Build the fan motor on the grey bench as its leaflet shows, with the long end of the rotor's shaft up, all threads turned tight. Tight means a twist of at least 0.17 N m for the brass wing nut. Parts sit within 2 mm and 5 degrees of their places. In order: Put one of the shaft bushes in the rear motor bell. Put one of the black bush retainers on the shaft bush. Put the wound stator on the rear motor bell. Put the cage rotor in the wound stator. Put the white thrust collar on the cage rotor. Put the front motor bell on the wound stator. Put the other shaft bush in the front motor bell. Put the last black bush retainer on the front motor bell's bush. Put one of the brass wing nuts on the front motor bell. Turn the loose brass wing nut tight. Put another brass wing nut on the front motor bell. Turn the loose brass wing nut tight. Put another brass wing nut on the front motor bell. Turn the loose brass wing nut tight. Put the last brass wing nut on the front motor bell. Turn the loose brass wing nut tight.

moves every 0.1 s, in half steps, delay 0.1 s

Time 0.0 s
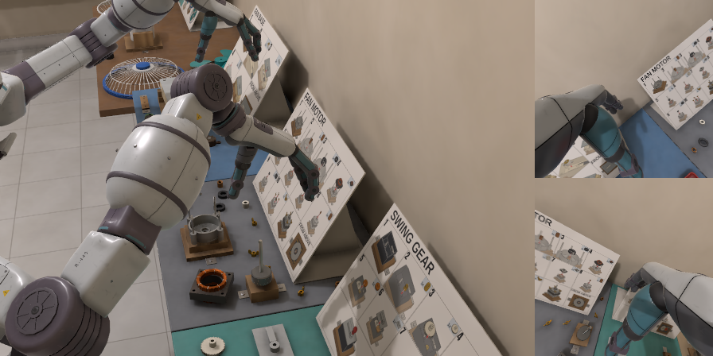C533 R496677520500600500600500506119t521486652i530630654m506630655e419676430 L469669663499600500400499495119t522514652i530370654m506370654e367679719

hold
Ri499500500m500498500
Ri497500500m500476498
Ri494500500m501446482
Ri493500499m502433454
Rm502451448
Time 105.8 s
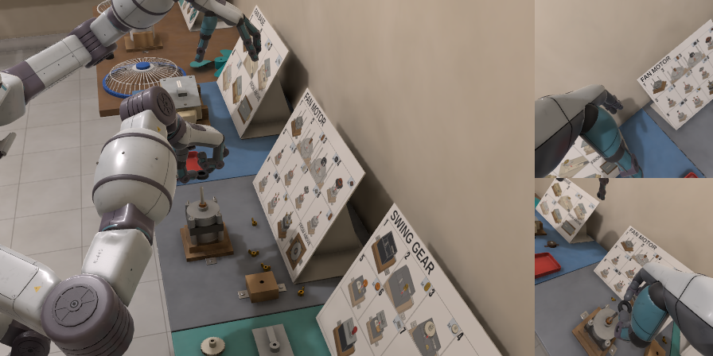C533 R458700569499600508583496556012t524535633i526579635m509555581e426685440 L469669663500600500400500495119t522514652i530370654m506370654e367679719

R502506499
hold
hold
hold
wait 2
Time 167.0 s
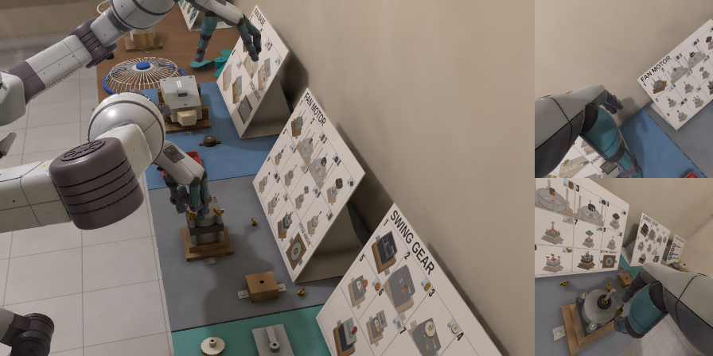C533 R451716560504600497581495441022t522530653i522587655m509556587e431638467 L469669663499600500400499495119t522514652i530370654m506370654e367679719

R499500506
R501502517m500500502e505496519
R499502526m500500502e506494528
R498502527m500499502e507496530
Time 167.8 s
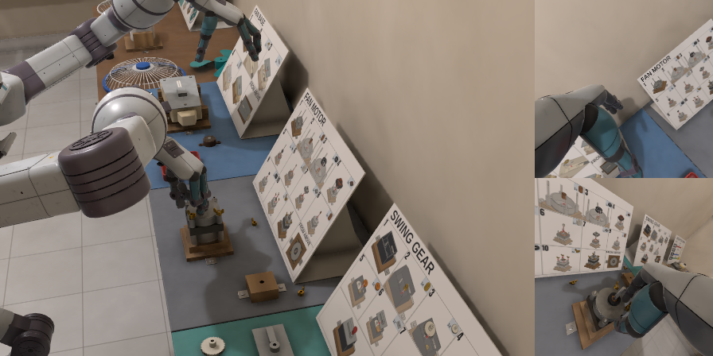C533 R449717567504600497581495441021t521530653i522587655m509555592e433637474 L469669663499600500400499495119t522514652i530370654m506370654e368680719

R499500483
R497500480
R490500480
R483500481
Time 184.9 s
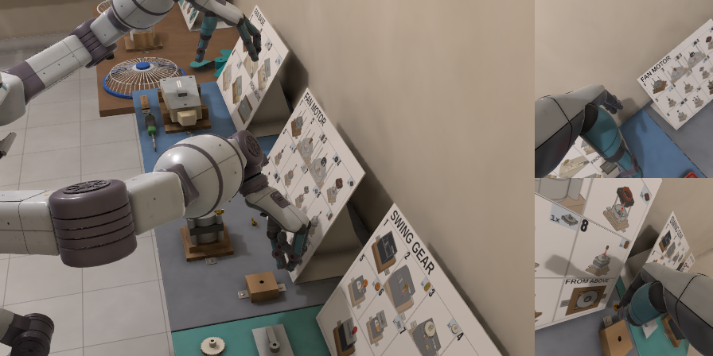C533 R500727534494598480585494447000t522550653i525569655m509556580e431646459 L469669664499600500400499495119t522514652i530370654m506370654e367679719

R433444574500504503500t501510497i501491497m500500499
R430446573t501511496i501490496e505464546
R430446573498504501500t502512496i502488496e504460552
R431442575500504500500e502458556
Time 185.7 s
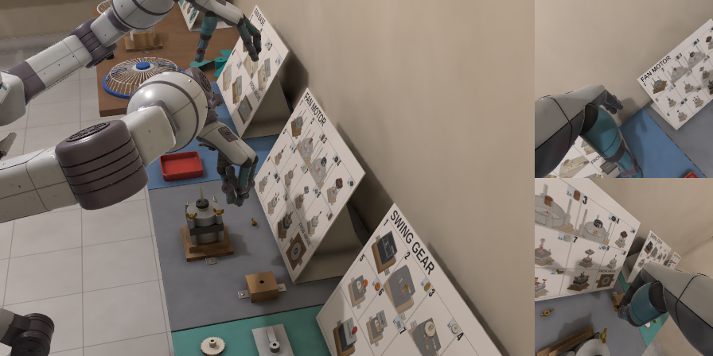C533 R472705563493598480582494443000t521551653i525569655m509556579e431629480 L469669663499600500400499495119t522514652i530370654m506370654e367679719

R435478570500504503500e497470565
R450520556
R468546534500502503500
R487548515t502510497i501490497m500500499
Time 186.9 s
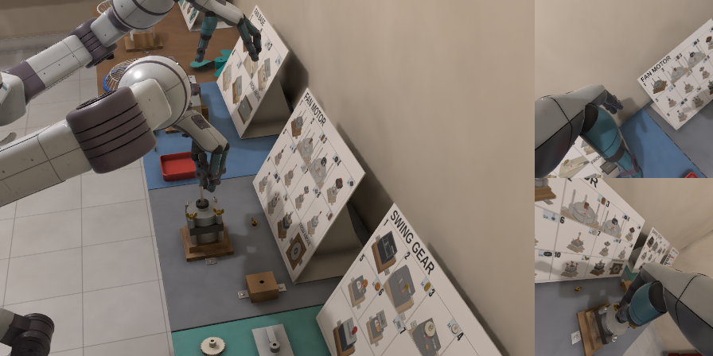C533 R459709576492598480581495441000t521550653i524569655m509556579e433629492 L469669663499600500400499495119t522514652i530370654m506370654e367679719

hold
hold
R503516508498500491500
R505528514497500487500
R504532512497500490500t501507498e504504525
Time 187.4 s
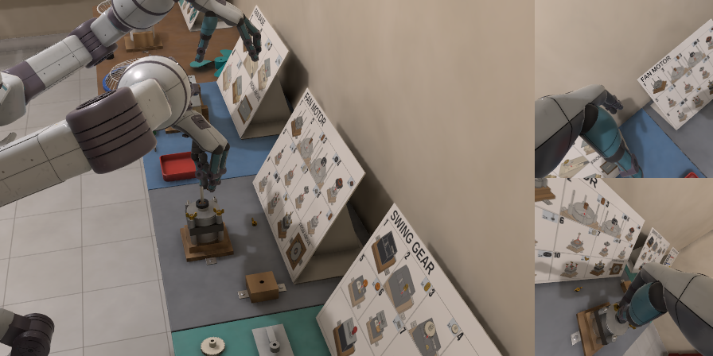C533 R460711577495598480580492441000t522550653i525569655m509556579e434630495 L469669663499600500400499495119t522514652i530370654m506370654e367679719

R504524505t501506498
R501518502
R500514500
hold
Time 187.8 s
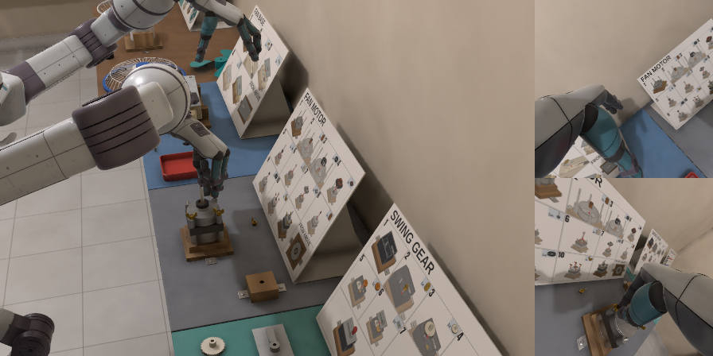C533 R460715578498598479580489441000t522550653i525569655m509556579e434631497 L469669663499600500400499495119t522514652i530370654m506370654e367679719

R500504500
hold
hold
hold
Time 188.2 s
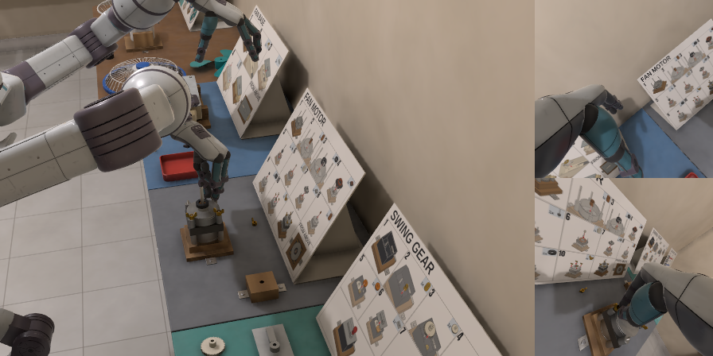C533 R460716578498598479580489441000t522549653i524571655m509556579e434632497 L469669663499600500400499495119t522514652i530370654m506370654e367679719

Rt500503499i500497499
Rt499500500i500499500
Rt500499500i500501500
hold
Rt500499500i500501500
Rt500498500i500501500
Rt500495500i499505500m500500501
Rt500490500i499510499m500501504
Rt500487500i498511499m500499508
Rt500486500i499511500m500499505
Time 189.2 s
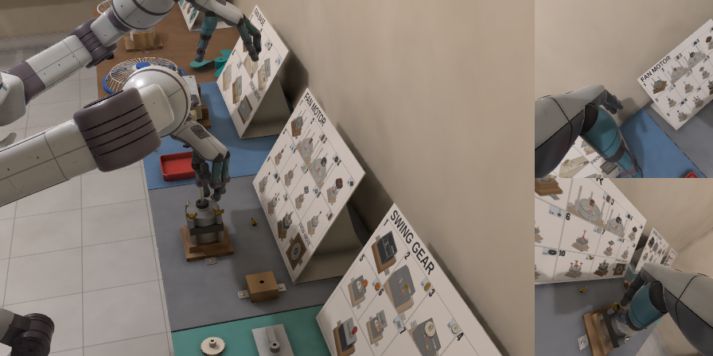C533 R460716578498598479580489441007t521540653i523579654m509556583e434632497 L469669663499600500400499495119t522514652i530370654m506370654e367679719

Rt500490500m500499508
Rt500494500m500498505
Rm500499505
Rm500500503
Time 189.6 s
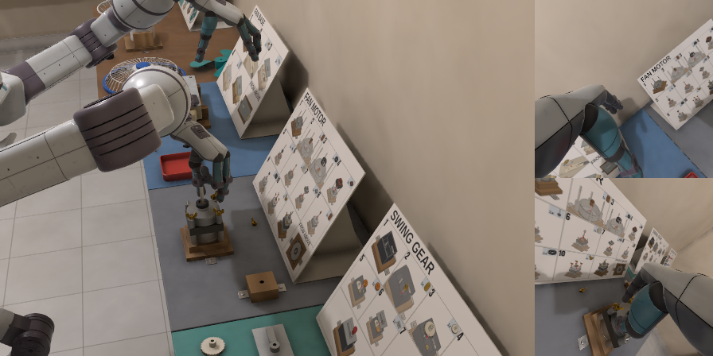C533 R460716578498598479580489441019t521531653i523586655m509554590e434632497 L469669663499600500400499495119t522514652i530370654m506370654e367679719

R497492502
R495480506
R486476518501500504500
R477484533500500507500
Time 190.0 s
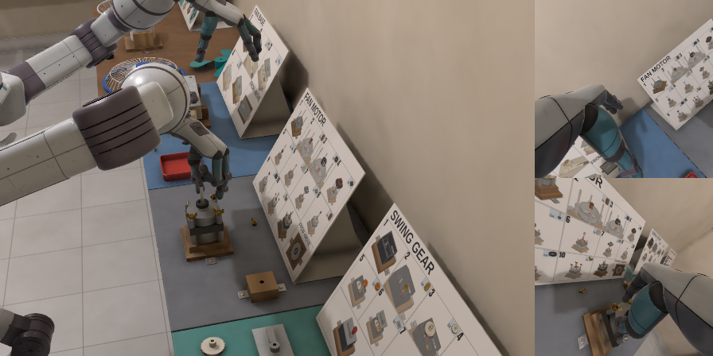C533 R459713580497598479580490441020t521530653i523586655m509554593e434630498 L469669663499600500400499495119t522514652i530370654m506370654e368679719

R472498539502500509500
R475508537502500509500e503504530
R482516526
R491524512
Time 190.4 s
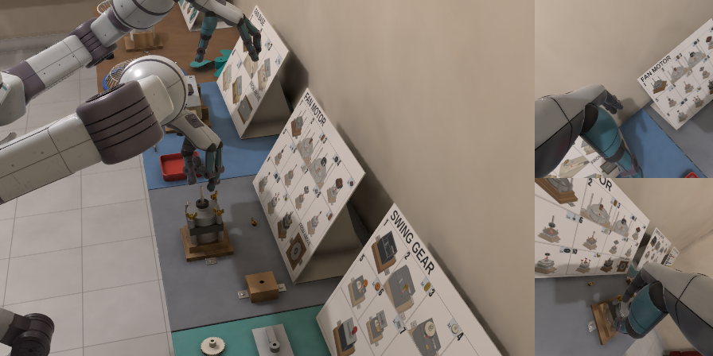C533 R454714586492598480581494441020t521530653i523586655m509554593e434631502 L469669664499600500400499495119t522514652i530370654m506370654e367679719

R502524503
R518514501
R527504502
R527500499
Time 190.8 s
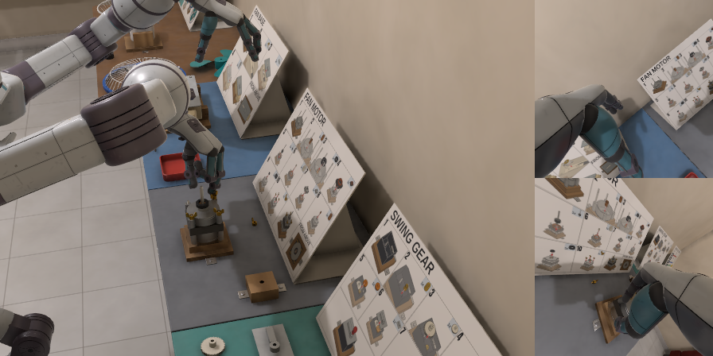C533 R456717587492598480581495441019t521530653i523584654m509554593e435634505 L469669663499600500400499495119t522514652i530370654m506370654e367679719

R524500495
R520500490i499503500
R513502485
R507502480i499505501
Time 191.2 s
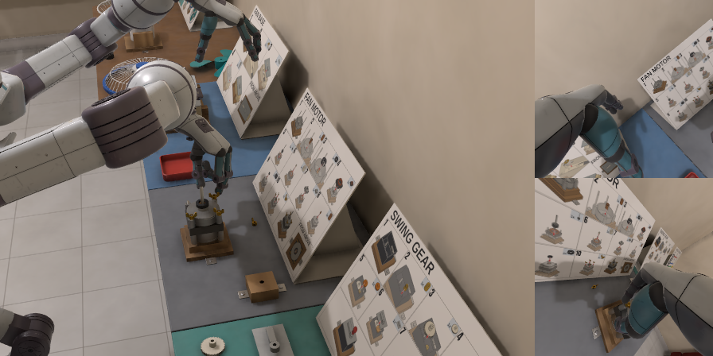C533 R460717587492598480581495441019t521530653i523584654m509554593e436634504 L469669664499600500400499495119t522514652i530370654m506370654e367679719

R496500475
R486500475i499505501e495488476
R477500477
R471500485
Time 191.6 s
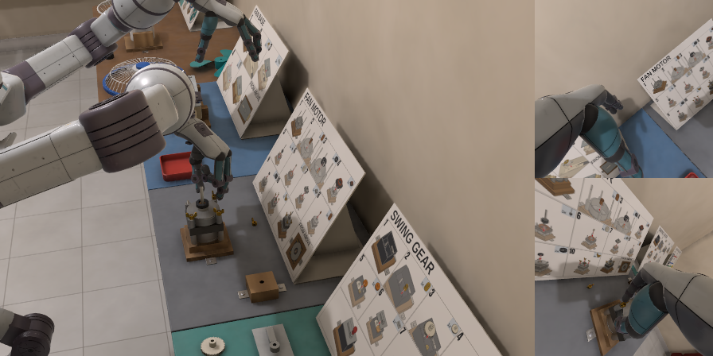C533 R459717582492598480581494441021t521530653i522589655m509554593e435633499 L469669663499600500400499495119t522514652i530370654m506370654e367679719

R468500494i499500500
R472500503i499498499
R480502513i500496499
R490500523i500495499
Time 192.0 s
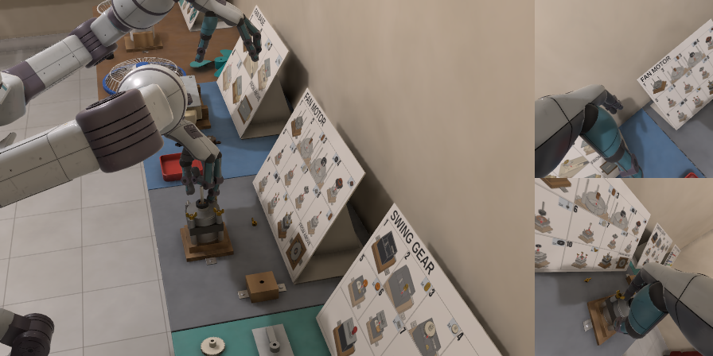C533 R453717581492598480581494441023t521530653i522591655m509554593e435633499 L469669663499600500400499495119t522514652i530370654m506370654e367679719

R501500527i500494499
R511500527i500493499
R521502524
R531502521i500496500
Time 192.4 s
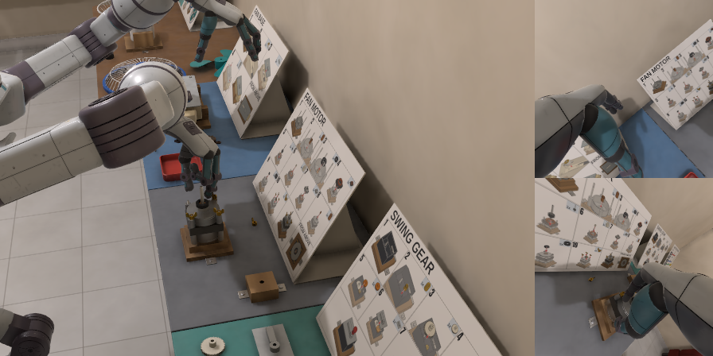C533 R454717586492598480580494440019t521530653i523584654m509554593e435634504 L469668663500600500400500495119t522514652i530370654m506370654e367679719

R534504512
R533502500
R523500487i499503500e497494487
R513500477i499504501
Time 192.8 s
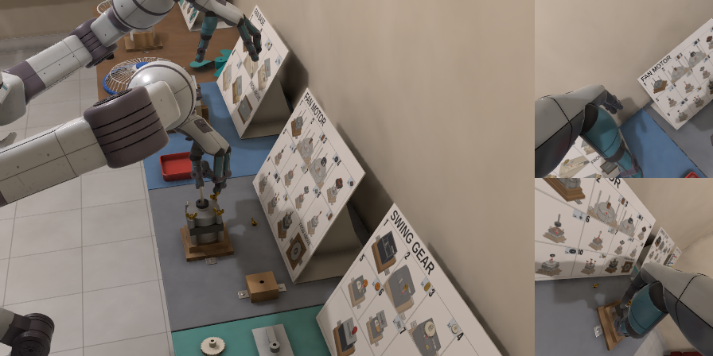C533 R460718587492598480581495441017t521530653i523581654m509554593e436634504 L469669664499600500400499495119t522514652i530370654m506370654e367679719

R502500473i498506501
R492500473i498507501
R482500476i498507501
R471502479
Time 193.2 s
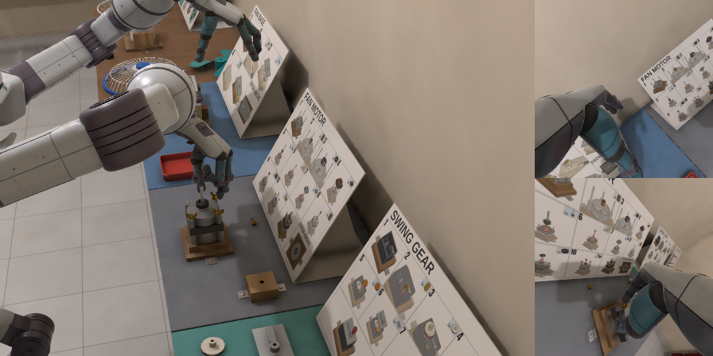C533 R459718582492598480581494441021t521530653i522588655m509554593e435633499 L469669664499600500400499495119t522514652i530370654m506370654e367679719

R467500487i499502500
R470500497
R476500508i500498499
R483502518i500495499
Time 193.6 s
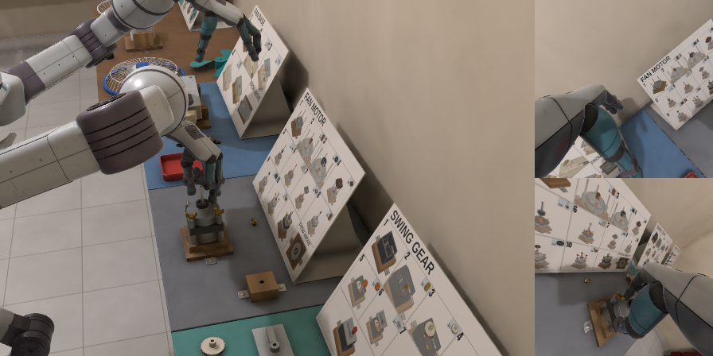C533 R454718581492598480581494441023t521530653i522592655m509554593e435633498 L469669663499600500400499495119t522514652i530370654m506370654e367679719

R495500524i500494499
R506500528i500494499
R515500526i500493499e500498523
R525500523
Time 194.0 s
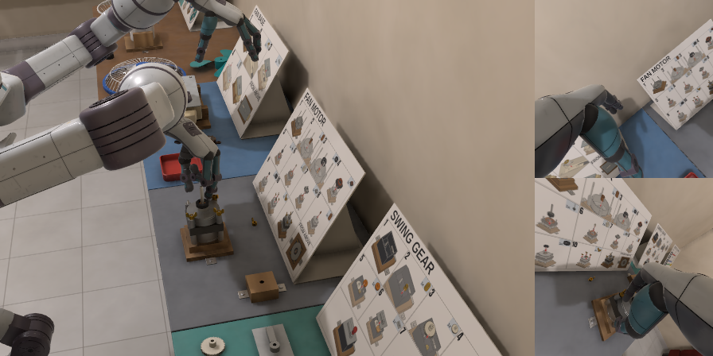C533 R453718585492598480580494441021t521530653i522587654m509554593e435634502 L469669663499600500400499495119t522514652i530370654m506370654e368679719

R535500516i500498500
R535504506
R527502492i499502501
R519500483i499504501
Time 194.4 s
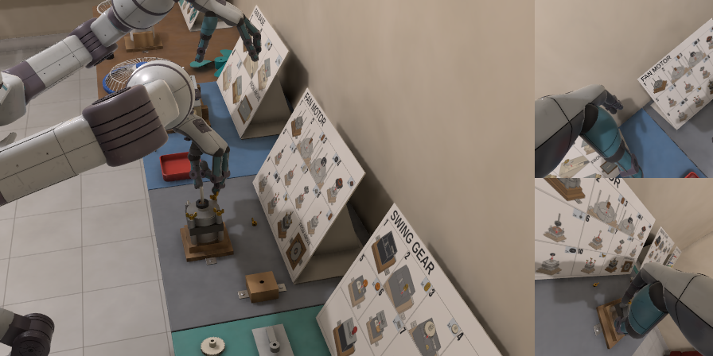C533 R459718587492598480580495441017t521530653i523581654m509554593e436634504 L469669664499600500400499495119t522514652i530370654m506370654e367679719

R511498482i498505501
R504500489i498507501
hold
Ri498506501
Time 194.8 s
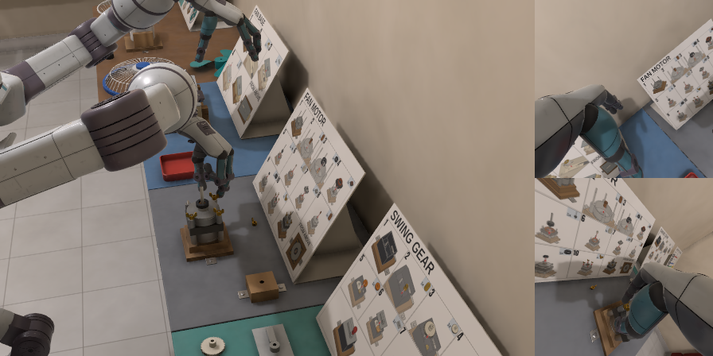C533 R461718585492598480581495441019t521530653i523584655m509554593e436634502 L469669663499600500400499495119t522514652i530370654m506370654e367679719

hold
R499500496i499505500
R496500488i499504500
R491500479
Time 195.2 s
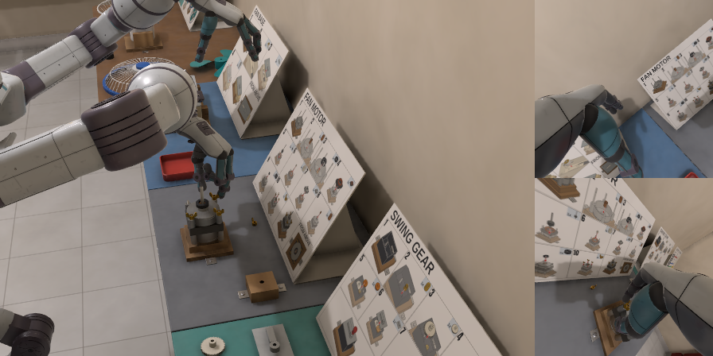C533 R460718584492598480581494441020t521530653i522587655m509554593e436634501 L469669664499600500400499495119t522514652i530370654m506370654e367679719

R482500476
R474500479i499502500e495490484
R470500490
R472498499i500498499
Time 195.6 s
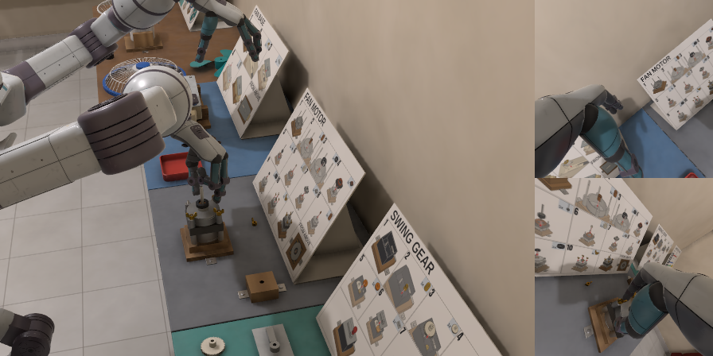C533 R456718580493598480581494441023t521530653i522592655m509554593e435633498 L469669663499600500400499495119t522514652i530370654m506370654e368680719

R474500509i500496499
R483500518i500494499
R495500524i500494500
R506500528i500494500
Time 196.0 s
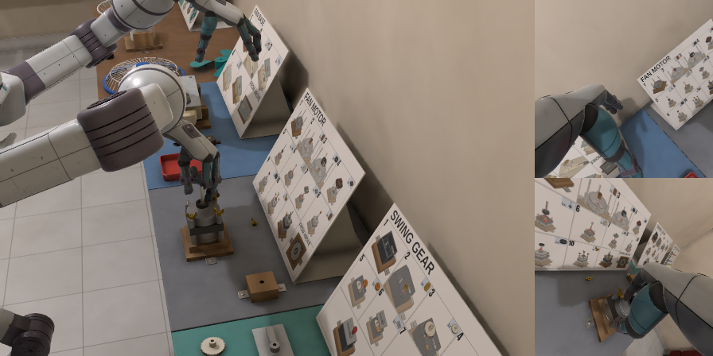C533 R453718583492598480580494441022t521530653i522590655m509554593e435633501 L469669663499600500400499495119t522514652i530370654m506370654e368679719

R515500526i500494499
R525500523i500495499
R533502517
R533504507e501502502
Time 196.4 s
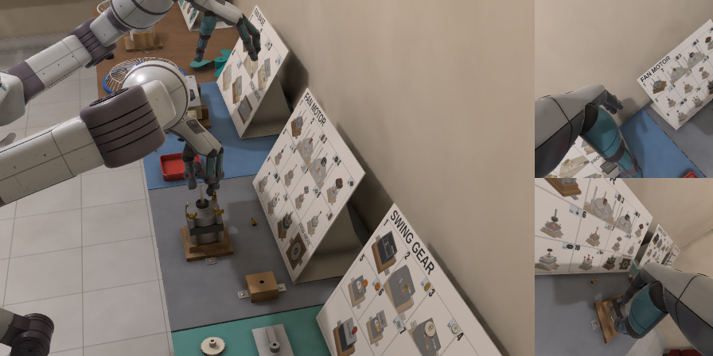C533 R456717587492598480580494441018t521530653i523582654m509554593e436634505 L469669664500600500400500495119t522514652i530370654m506370654e367679719

R527502492i499503501e500498493
R519498483i499504501e499498483
R508500474i499506501e499498476
R499500473i498506501e498496474
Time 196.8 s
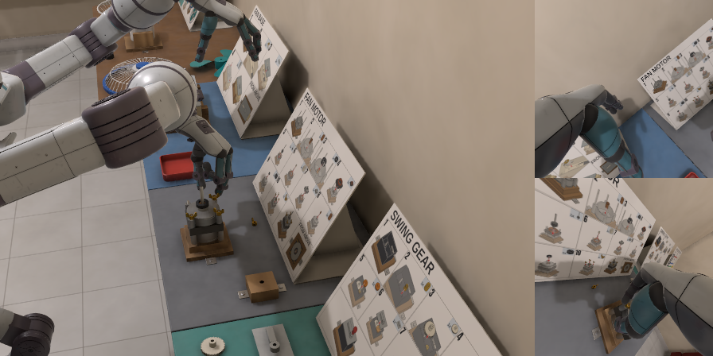C533 R460718585492598480581495441018t521530653i523582654m509554593e436634502 L469669664499600500400499495119t522514652i530370654m506370654e367679719

R488500474i498507501e496492475
R479500476i498507501
R474500482
R473500491
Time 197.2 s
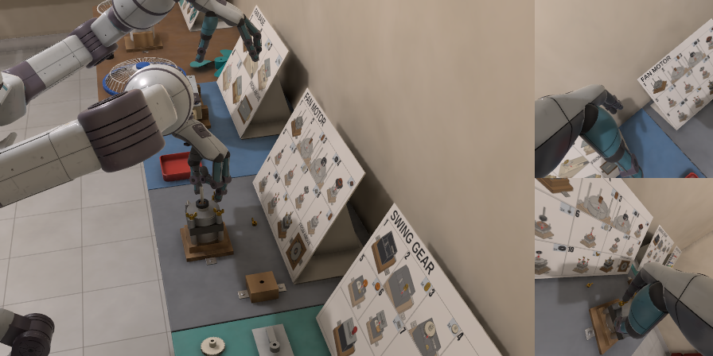C533 R458718581492598480581494441022t521530653i522589655m509554593e435633499 L469669664499600500400499495119t522514652i530370654m506370654e367679719

R477500500
R479500506i500497499
R486500511i500495499
R489500516i500494499
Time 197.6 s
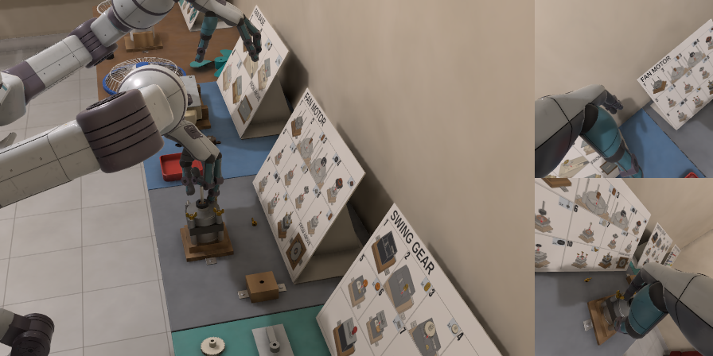C533 R453718581492598480581494441022t521530653i522591655m509554593e435633499 L469669663499600500400499495119t522514652i530370654m506370654e367679719

R496500518i500494499
R502500519i500494499
R507500520i500494499
R513500520i500494499
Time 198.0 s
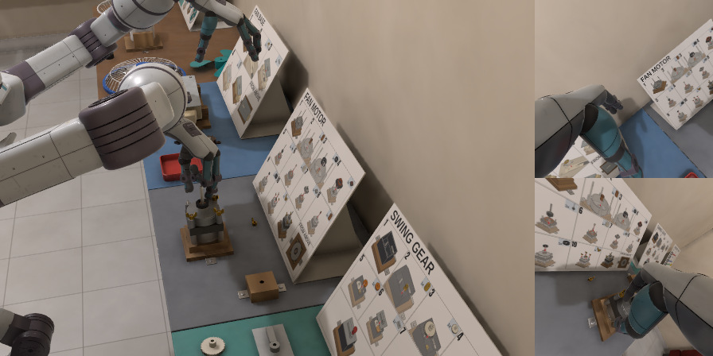C533 R453718584492598480580494441021t521530653i522587655m509554593e435633502 L469669663499600500400499495119t522514652i530370654m506370654e367679719

R519500518i500495500
R524502515
R523502507
R523502500i499502500e500500500
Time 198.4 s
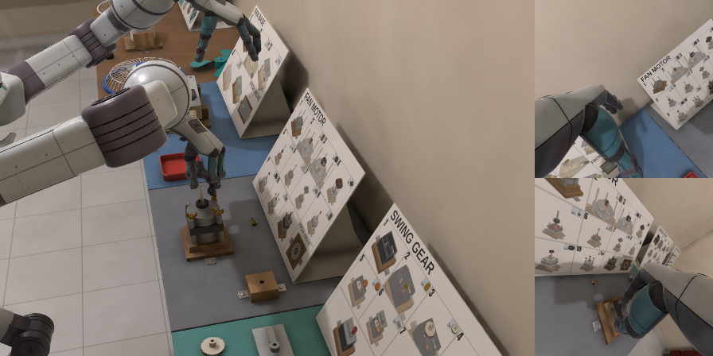C533 R457718588492598480580494441017t521530653i523580654m509554593e436634505 L469669664499600500400499495119t522514652i530370654m506370654e367679719

R518502494i499504500e499498496
R514500489i499506501e498496491
R509500488i498507501
R506500488i498508501
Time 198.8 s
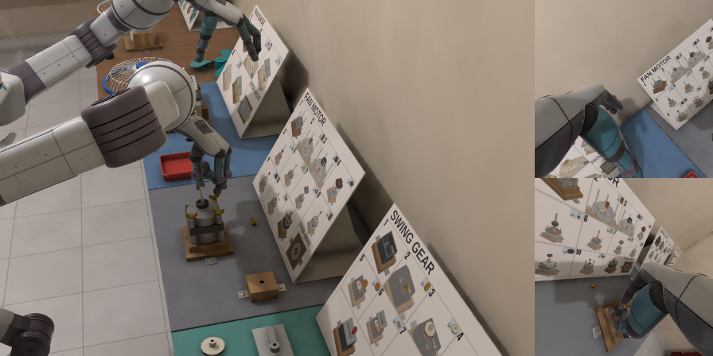C533 R460718586492598480581494441017t521530653i523581654m509554593e436634504 L469669664499600500400499495119t522514652i530370654m506370654e367679719

R502500486i498508501
R499500483i498508501
R494500482i498507501
R489500483i498508501
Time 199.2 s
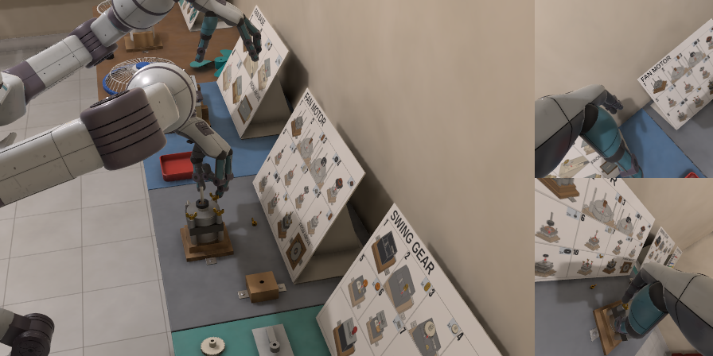C533 R460718584492598480581495441019t521530653i523583654m509554593e435634501 L469669664499600500400499495119t522514652i530370654m506370654e367679719

R485502484i498509501
R482502486
R480502487
R479502489i497503500
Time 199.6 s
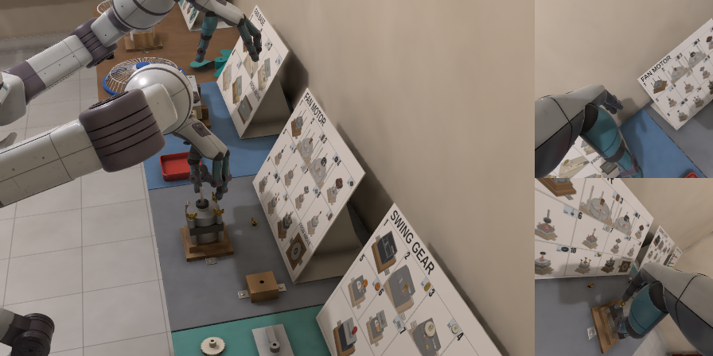C533 R458717583493598480581494442023t521530653i524592655m509554593e435633499 L469669664499600500400499495119t522514652i530370654m506370654e367679719

Ri496499500
Ri497495500
R490502493i497492499
Ri497490499
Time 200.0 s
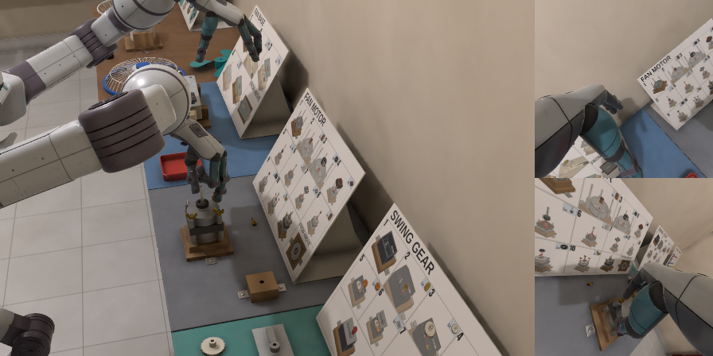C533 R457718582493598480581494442026t521530653i521597656m509554593e435633499 L469669663499600500400499495119t522514652i530370654m506370654e367679719

Ri499487498
Ri500485498
Ri500485498
Ri500484497
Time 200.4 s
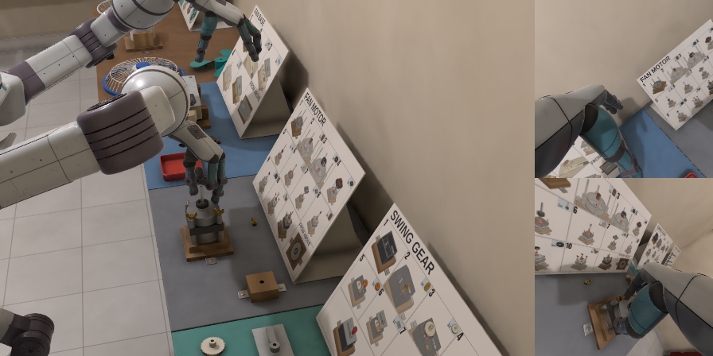C533 R456718581492598480580494441024t521530653i521594656m509554593e435633498 L469669663499600500400499495119t522514652i530370654m506370654e368679719

Ri500483497
R498494507i501482497
R502482509i501481497
R502474509i501481496
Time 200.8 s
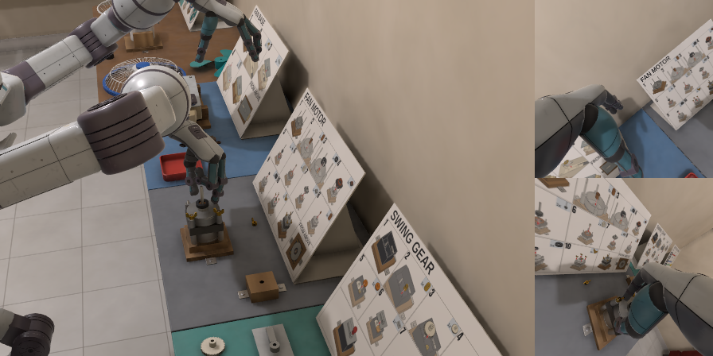C533 R457717580492598480580494440023t521530653i521592655m509554593e435633498 L469669663499600500400499495119t522514652i530370654m506370654e367679719

R500470510i501481496
R499480508e493484500
R501486504i499499500
R500494500i498510502
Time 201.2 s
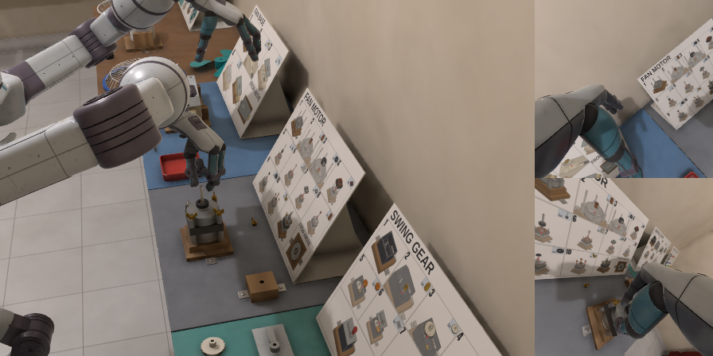C533 R457712582492598480581494441014t521530653i524573652m509554593e434631499 L469669664499600500400499495119t522514652i530370654m506370654e367679719

Ri498512502
hold
Ri499504501
R500500500
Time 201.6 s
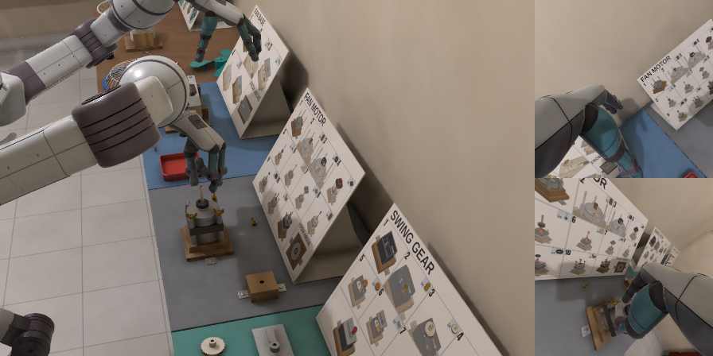C533 R457712582492598480581494441020t521530653i522586655m509554593e434630498 L469669664499600500400499495119t522514652i530370654m506370654e368680719

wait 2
R507482500500498500500t500501500i500498500
R514466502500492500500t500505500i501495500
R521468501500480500500i501495500
R524486502500468500500i501495500
